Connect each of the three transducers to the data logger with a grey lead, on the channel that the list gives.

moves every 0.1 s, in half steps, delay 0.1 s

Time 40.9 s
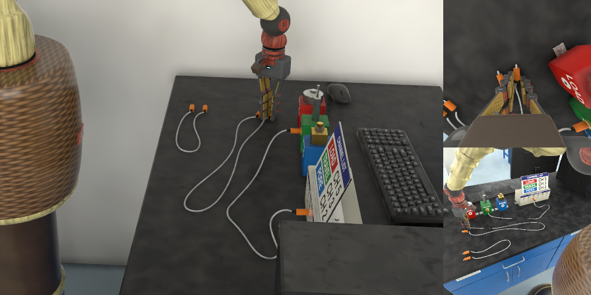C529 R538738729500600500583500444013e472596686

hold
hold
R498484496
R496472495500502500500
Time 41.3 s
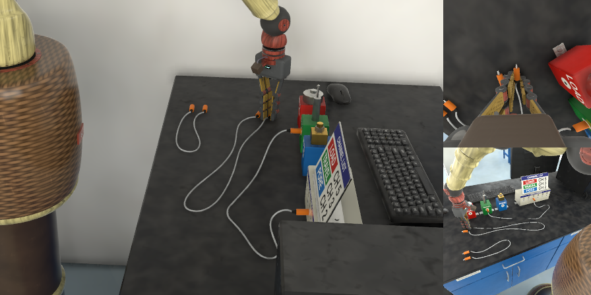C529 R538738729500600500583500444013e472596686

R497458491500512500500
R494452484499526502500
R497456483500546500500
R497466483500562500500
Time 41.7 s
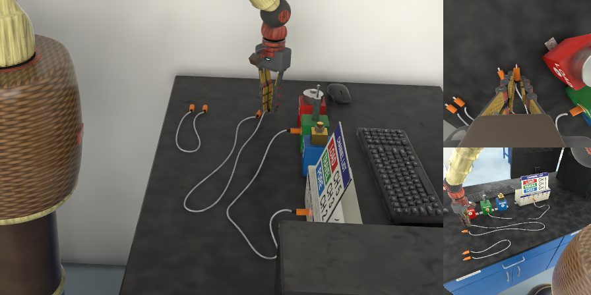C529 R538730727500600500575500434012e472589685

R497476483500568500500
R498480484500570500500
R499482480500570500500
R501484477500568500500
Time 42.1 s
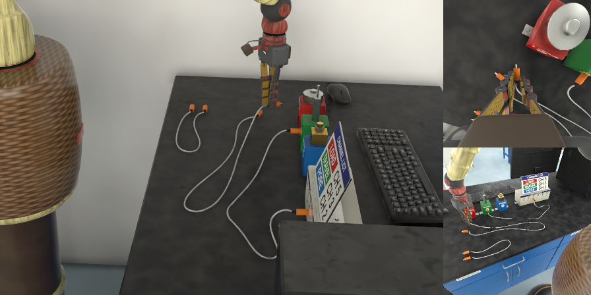C529 R538726724500600500535500406012e471584683

R508492474500560500500
R515498474500546500500
R518508481500526500500
R515512488
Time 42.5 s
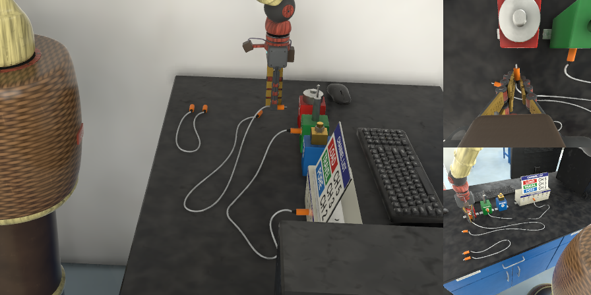C529 R540726719500600500498500400012e472583680

R506508494
R501498498501500498500
hold
hold
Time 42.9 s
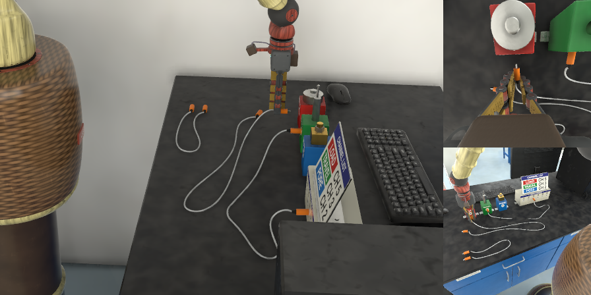C529 R542728718500600500496500400012e474586679

hold
hold
R506496499499500497500
R513496499501500496500
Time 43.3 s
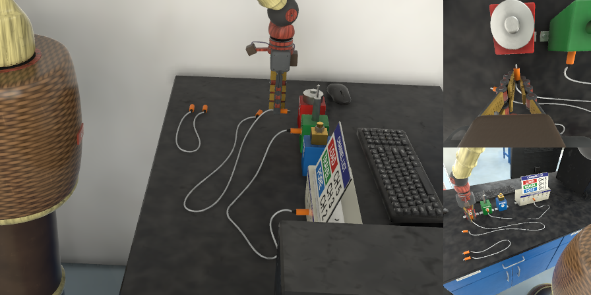C529 R542728718500600500496500400012e474586679

R516494498
R514496497
R514496497
R511496498
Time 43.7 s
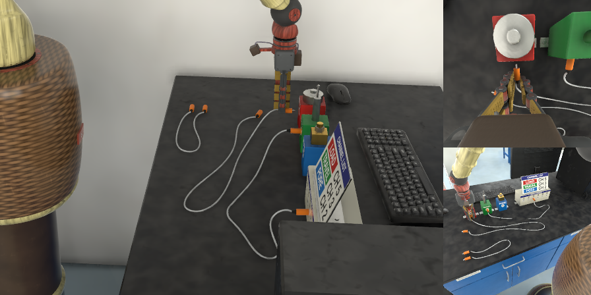C529 R546727718502600500496500400012e474587679

R511496498
R513494499
R512494496
R514492497
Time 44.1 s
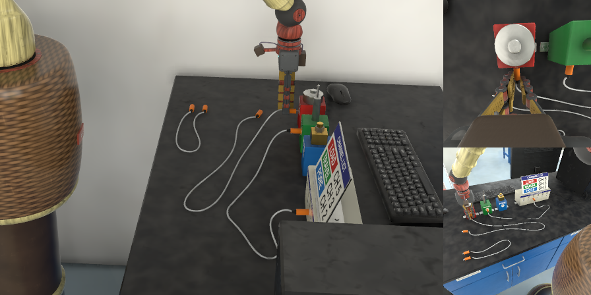C529 R548728718502600500496500400012e475589679

R517490499
R520490499
R524488499501500496500
R527488499
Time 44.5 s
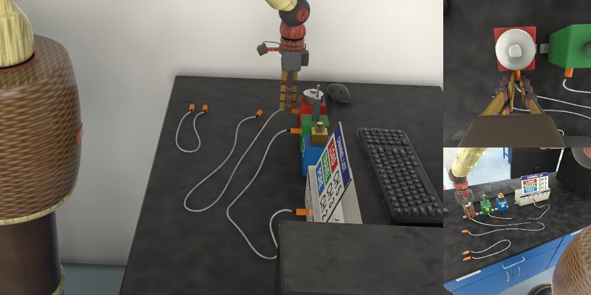C529 R550727718500600500496500400012e476592678

R523486501
R522486500
hold
hold
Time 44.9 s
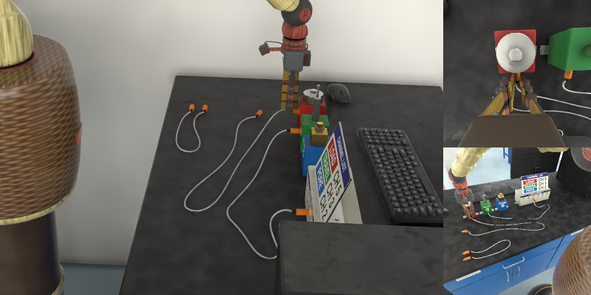C529 R550727718499600499496499400012e476595678

R508490498
R499494497
R492496497
R491496496
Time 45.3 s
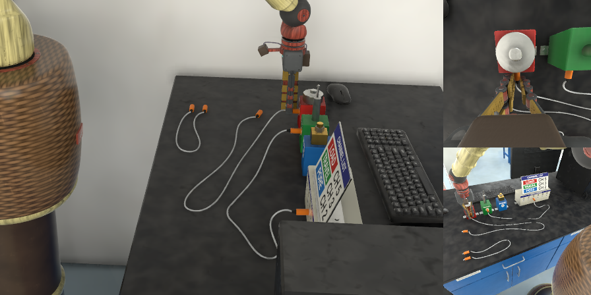C529 R550728718501600500496500400012e476593678

hold
hold
hold
hold
hold
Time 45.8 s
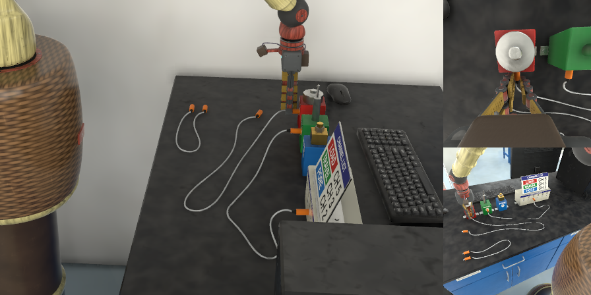C529 R550728718503600500496500400012e476590678

R493494496500500500513
R495494497
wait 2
R495494497
R498492496
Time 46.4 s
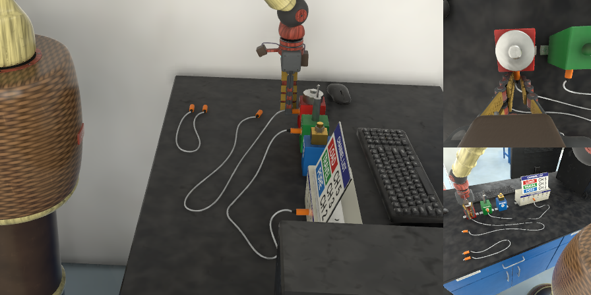C529 R550728718503600500496500400018e475590678

R497486498
R491472499
R473454504500498500500
R455444511500490500500
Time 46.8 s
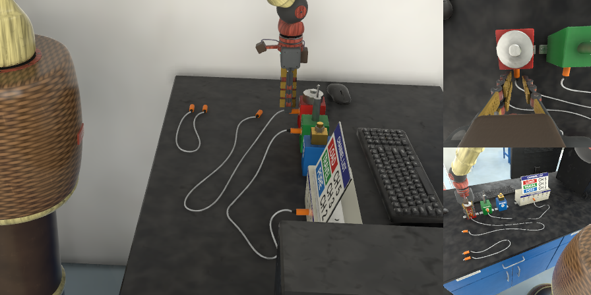C529 R549724718503600500496500400026e475588678

R443456520499466502500
R443478525498440503500
R451498527498426503500
R462506528499424502500
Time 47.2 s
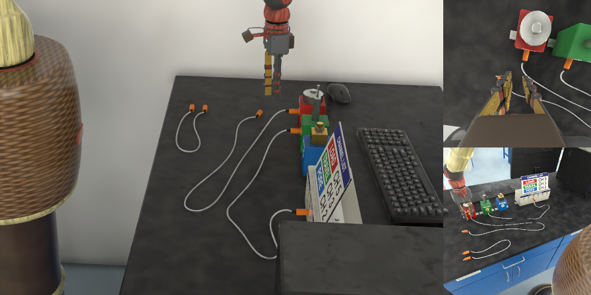C529 R538717723502600500525499403026e470577681

R465512527499424502500
R468516527499426502500
R469528525501436503500
R474536521501448503500
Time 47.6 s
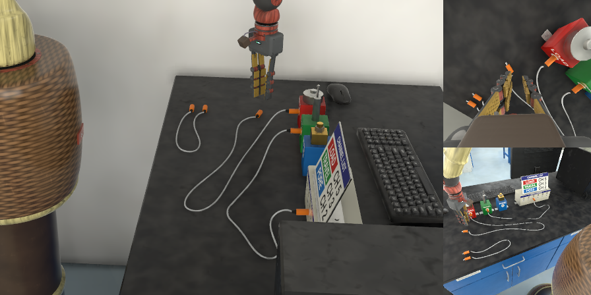C529 R532721729501600500571499430026e468578685

R481538514502470501500
R491528506
R496512499
R497502498500500500500
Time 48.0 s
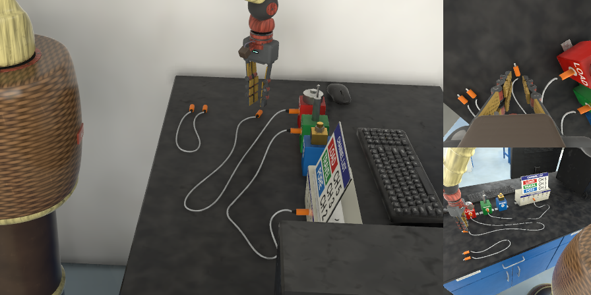C529 R529729732500600500583500444026e467583688

hold
hold
R498508499
R498520499
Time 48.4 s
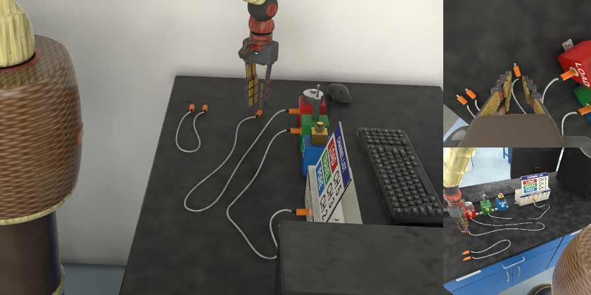C529 R529729732500600500583500444026e467584688

R497530498
R498528499
R497524498
R498516499501498498474
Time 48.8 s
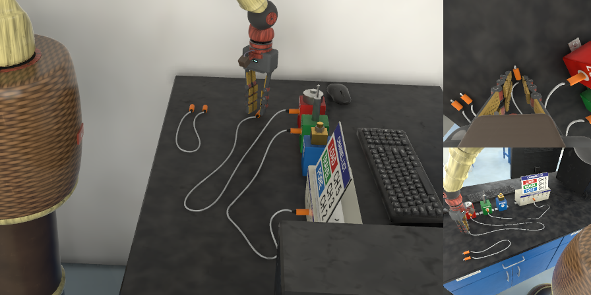C529 R529736732499600500583500444026e468589689

R499508497
R498502496500500500500
hold
R498496499
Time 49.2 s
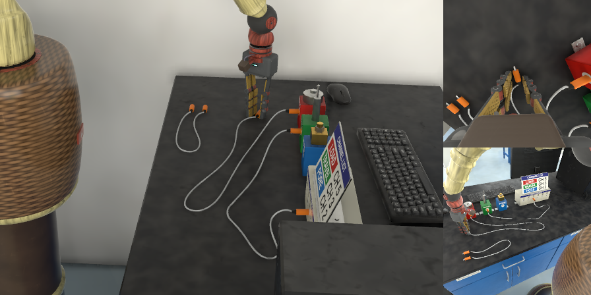C529 R529738732500600500583500444024e469592689

hold
hold
hold
hold
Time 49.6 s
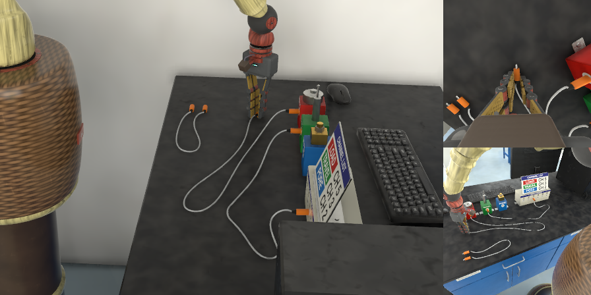C529 R529738732500600500583500444013e469592689

hold
R496482495
R496468488
R499450466503500499500
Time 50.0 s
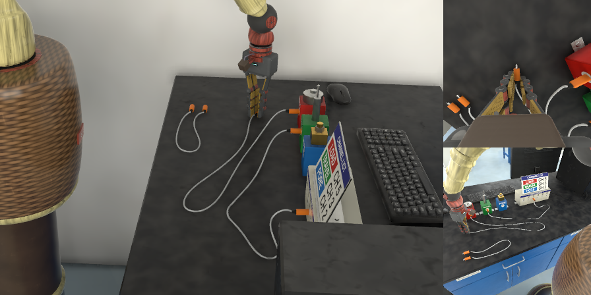C529 R529737732500600500583500444012e469591689

R498444438507502500500
R498444412519506500500
R496454394529508503500
R497464392539510502500
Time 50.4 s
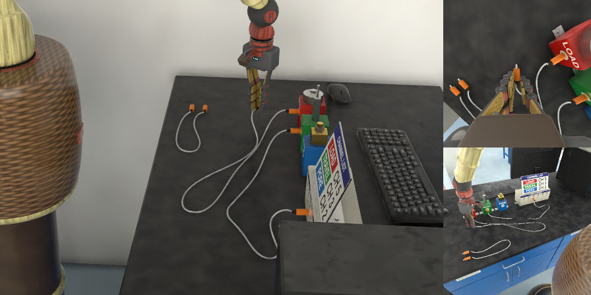C529 R529726718501600509582505442012e470577680

R499474401542512502500
R498480405544514498500
R497484407547516498500
R497482402550518497500
